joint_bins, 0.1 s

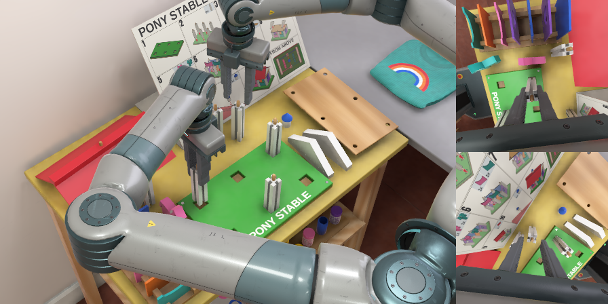R joints 86 18 -82 80 -95 96 -50, 678 -59 874, 0 0 -100, -93 -37 0, 41. L joints 91 34 -94 105 89 -86 -23, 589 150 848, 0 0 -100, 100 -6 0, 24. Torso joints 617. Base. Camera -26 666 1908, 45 -44 -78, -70 -71 0

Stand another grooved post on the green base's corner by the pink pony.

128 128 128 128 128 128 128 81 127 128 127 127 127 129 126 1 128 128 128 128
